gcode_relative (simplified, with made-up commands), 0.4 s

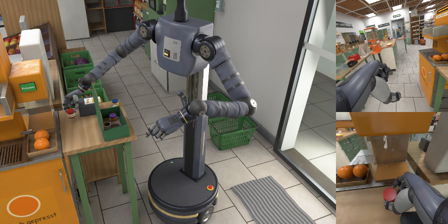R 547 -448 78, 45 41 -79, 66 -75 0, 23, tips 15 20 124, 15 72 125, 7 44 68, -10 40 60, -21 40 55. L 520 281 262, 26 -51 -82, -94 5 -33, 37, tips 15 -11 125, 15 -83 125, 6 -44 75, -10 -40 67, -22 -39 60. Base. Camera 1190 1035 1017, -60 -60 -54, -70 71 -1

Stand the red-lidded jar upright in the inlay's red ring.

T1 G91 G1 X-47.0 Y-3.4 Z68.0 A-0.1 B0.0 C-5.4 S8.1
T1 M100 (middle) 0.0 0.1 -3.9
T1 M100 (ring) -0.9 1.1 -2.1
T1 M100 (little) -0.3 1.5 -2.8
T2 G91 G1 X0.0 Y0.0 Z0.0 A0.0 B0.0 C0.0 S37.1
